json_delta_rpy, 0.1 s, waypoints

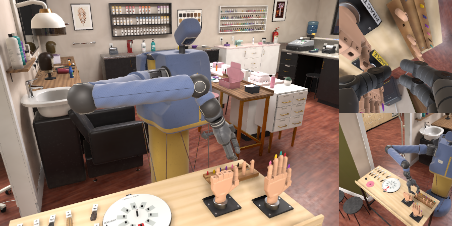R 678 -141 210, 7 48 -88, -75 60 27, 14, tips 0 -19 177, 15 17 178, -15 18 178. Base. Camera 1357 -831 767, -81 45 -36, 50 87 -2

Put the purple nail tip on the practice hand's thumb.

{"arm": {"position": {"x": -27.2, "y": 14.8, "z": -14.0}, "rotation": {"roll": 0.2, "pitch": 2.0, "yaw": -1.2}, "thumb": {"thumb_x": 0.0, "thumb_y": -0.4, "thumb_z": 0.1}, "index": {"index_x": 0.0, "index_y": -0.4, "index_z": 0.8}, "middle": {"middle_x": 0.0, "middle_y": 1.0, "middle_z": 0.0}}, "base": {"forward": -0.3, "left": 0.0, "turn_left": 0.0}}
